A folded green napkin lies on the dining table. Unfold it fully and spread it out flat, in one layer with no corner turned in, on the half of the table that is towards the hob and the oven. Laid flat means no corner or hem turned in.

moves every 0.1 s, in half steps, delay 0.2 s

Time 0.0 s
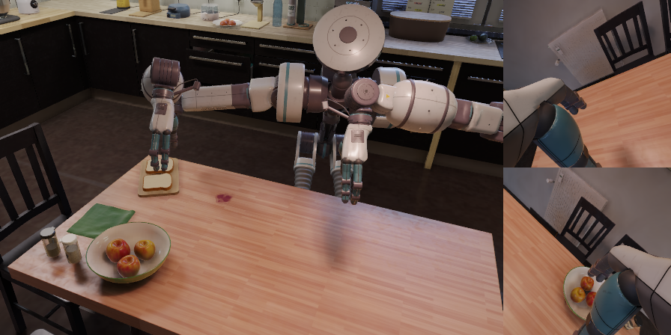C530 R439656529500600500490500401119t521486652i530630654m506630655e418663648 L572659494500600499510501599119t522514652i530370654m506370654e689623523

hold
E507498
E527492
E556482
E589472
E620462
E644455
E661449
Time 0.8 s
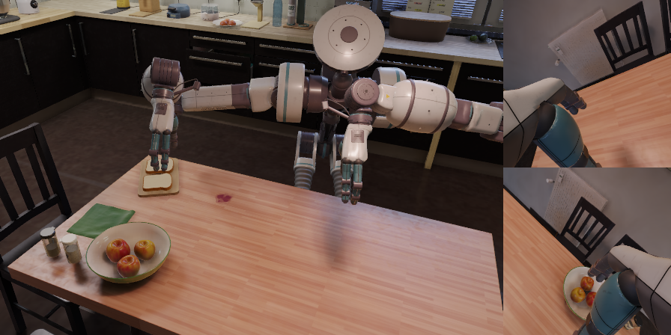C530 R439656529500600499490500401119t521486652i530630654m506630655e418663648 L572659494500600499510501599119t522514652i530370654m506370654e689623523

E668447
E666448
E654452
E634458
E605467
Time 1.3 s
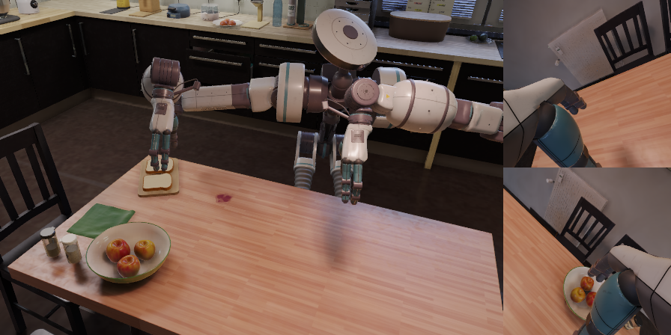C530 R439656529500600499490499401119t521486652i530630654m506630655e418663648 L572659494500600499510501599119t522514652i530370654m506370654e689623523

E571478
hold
hold
hold
hold
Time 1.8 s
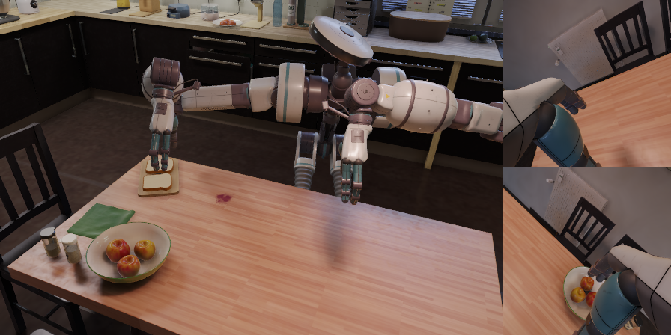C530 R439656529500600499490499401119t521486652i530630654m506630655e418663648 L572659494500600499510501599119t522514652i530370654m506370654e689623523

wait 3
E494502
E476507
E447516
E414527
E383537
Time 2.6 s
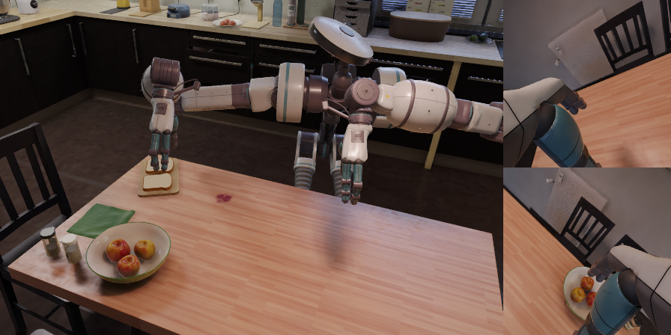C530 R439656529500600499490499401119t521486652i530630654m506630655e418663648 L572659494500600499510501599119t522514652i530370654m506370654e689623523

E358545
E341550
E332553
E334552
E344549
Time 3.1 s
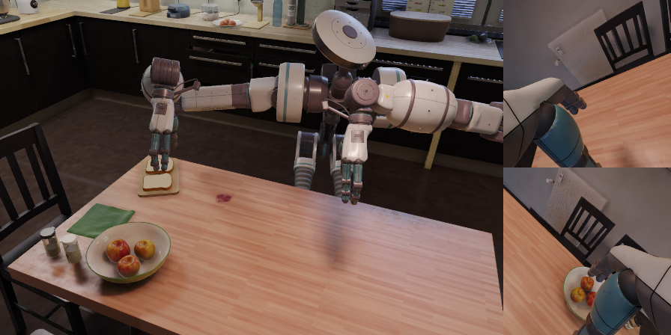C530 R439656529500600499490499401119t521486652i530630654m506630655e418663648 L572659494500600499510501599119t522514652i530370654m506370654e689623523

E364543
E391534
E425523
hold
hold
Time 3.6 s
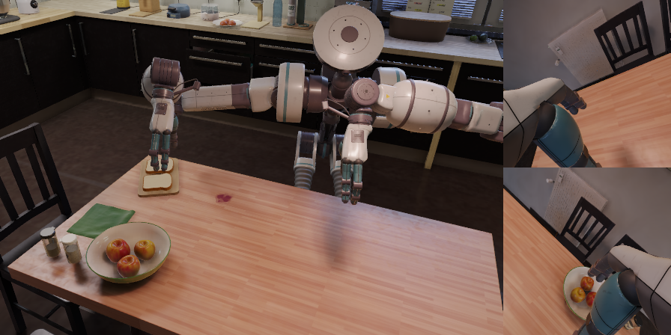C530 R439656529500600499490499401119t521486652i530630654m506630655e418663648 L572659494500600499510501599119t522514652i530370654m506370654e689623523

hold
hold
hold
hold
hold
R490504503500498500500t500503501i500497501m500497500
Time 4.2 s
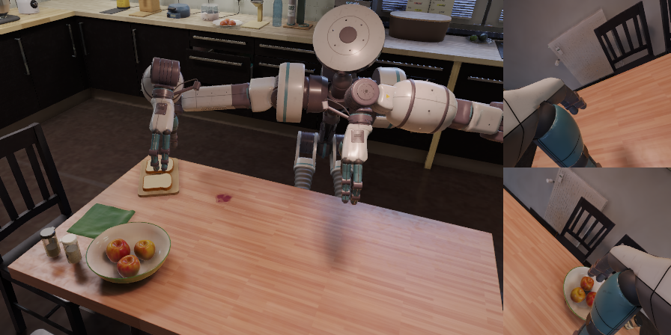C530 R439656529500600499490499401119t521486652i530630654m506630655e418663648 L572659494500600499510501599119t522514652i530370654m506370654e689623523

R477510507500496500500t500506501i500494501m500493500
R460518513500492500500t500509501i500491501m500491500
R445524518500490500500t500510500i500490500m500490500
R428532525500488500500t500510500i500490500m500489500
R415536530500484500500t500510500i500490500m500489500
R407540532502482499500t500511500i500490500m500489500
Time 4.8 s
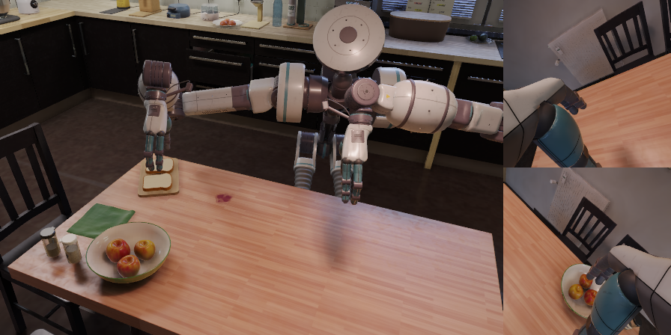C530 R432659531500600499495499400103t522496653i530619655m506621654e419670649 L572659494500600499510501599119t522514652i530370654m506370654e690623523

R403542532503482501500t500511500i500490500m500489500
R401542532501482502500t500511500i500490500m500489500
R400542535501482502500t500511500i500489500m500489500
R400542535501482502500t500510500i500489500m500489500
R401542532503482501500t500509500i500489500m500489500
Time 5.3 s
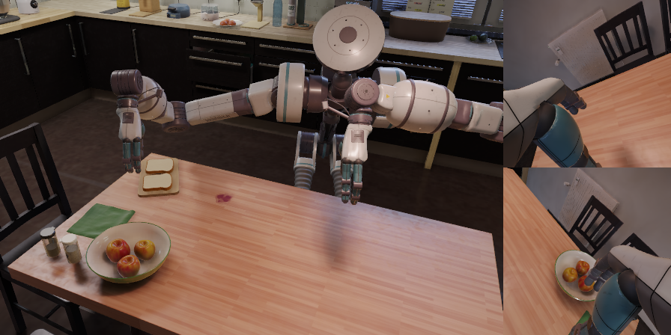C530 R409669539501600499510499400070t522513653i530603655m506603655e422683651 L572659494500600499510501599119t522514652i530370654m506370654e689623523

R401540532503482501500t500509500i500489500m500490500
R402540534501482502500t500509500i500494500m500495500
R402542534501482502500t500503500i500498500m500499500
R402542534501480502500t500507498i500492498m500496499
R407546532501480502500t500499500i500498500m500498500
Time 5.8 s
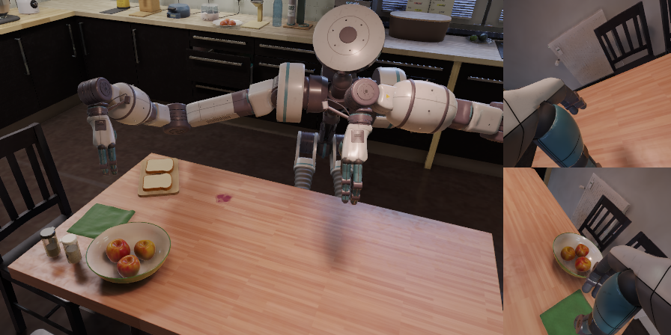C530 R381680548501600499527499404037t521529653i530586655m506587655e423684651 L572659494500600499510501599119t522514652i530370654m506370654e690623523

R417550529501482502500t500502500m500498500
R441556519503484501500t501510498i500494498m500497499
R464556512503488501500t500500501i500501500m500499500e497486499
R485548505501490502500t500499501
R494534502m500501501
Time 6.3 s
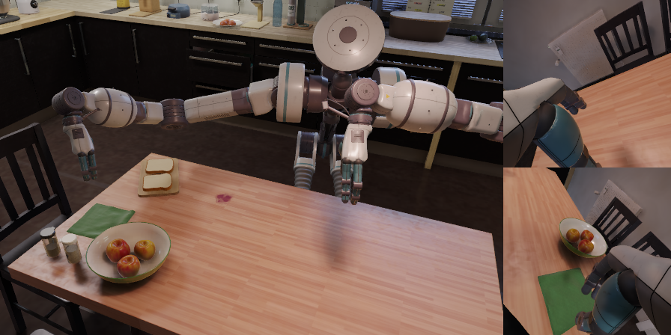C530 R362693555501600499542499409025t522536652i530580653m506583654e421677649 L572659494500600499510501599119t522514652i530370654m506370654e689623523

R500518500
hold
hold
hold
R499500498500498500500
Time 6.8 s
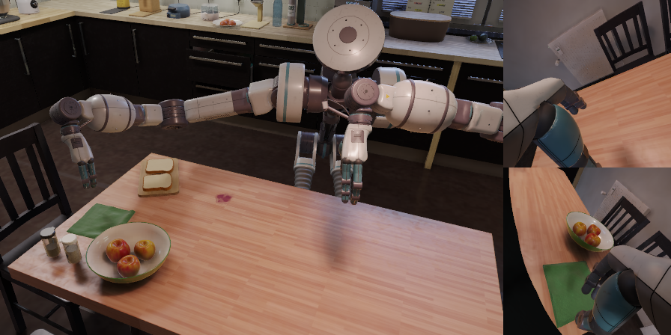C530 R360699555500600499545499411031t522532653i530584655m506584655e421679649 L572659494500600499510501599119t522514652i530370654m506370654e689623523

R501502497
R503512497
R507526496
R510546492
R516562491
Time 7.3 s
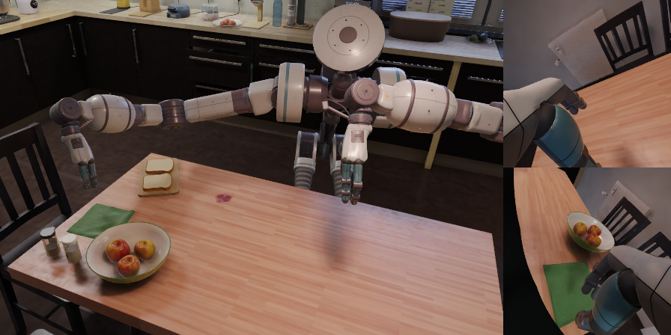C530 R361701555500600499546499411031t522532653i530584655m506584655e421680649 L572659494500600499510501599119t522514652i530370654m506370654e689623523

R519574487
R517572488
R514558491
R511538494
R505518496
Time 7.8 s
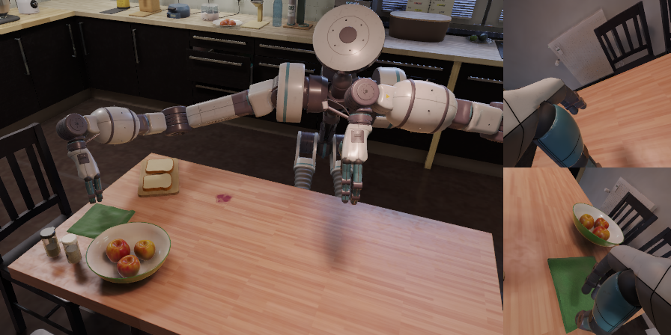C530 R365716552500600500546499411031t522532653i530584655m506584655e424689650 L572659494500600499510501599119t522514652i530370654m506370654e689623523

hold
hold
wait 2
R498504501
R496510499
R494512500
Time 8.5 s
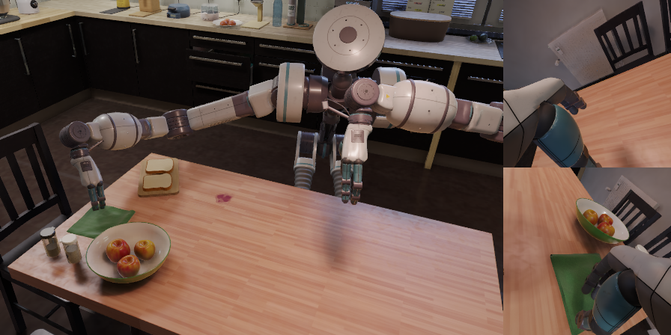C530 R365720552500600499546499411031t522532653i530584655m506584655e425690650 L572659494500600499510501599119t522514652i530370654m506370654e689623523

R496512499
R497510499
R498510501
R498510501
R500512500
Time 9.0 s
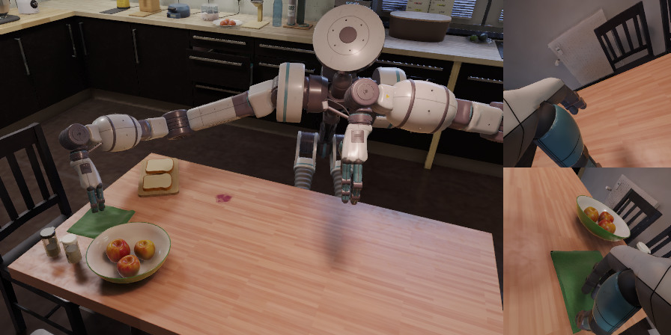C530 R364723551501600499546499411031t522532653i530584655m506584655e425691650 L572659494500600499510501599119t522514652i530370654m506370654e689623523

R500512500
R500512500
R500512500
R500500500
hold
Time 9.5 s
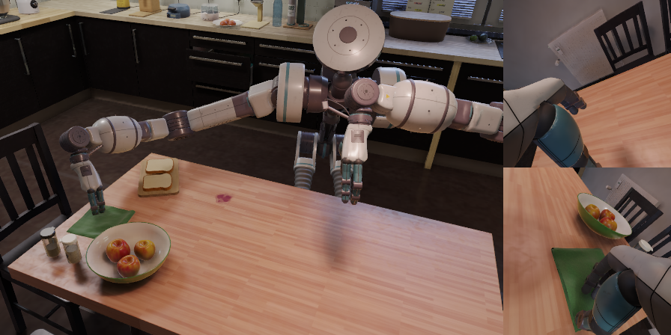C530 R364725551500600499546499411031t522532653i530584655m506584655e425692650 L572659494500600499510501599119t522514652i530370654m506370654e689623523

hold
hold
hold
hold
hold
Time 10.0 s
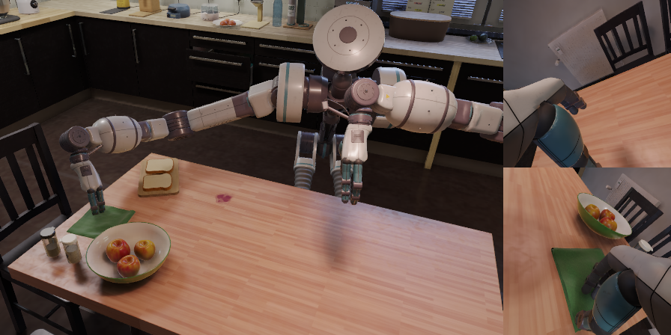C530 R364725552500600499546499411031t522532653i530584655m506584655e425691650 L572659494500600499510501599119t522514652i530370654m506370654e689623523

R500502500
Rt499499500
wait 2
Rt500505500i500496500m500496500
R500502500i500495500m500495500
R500504500t500505500i500495500m500495500
Rt500505500i500494500m500494500
Rt500505500i500494500m500495500
Rt500505500i500494500m500494500
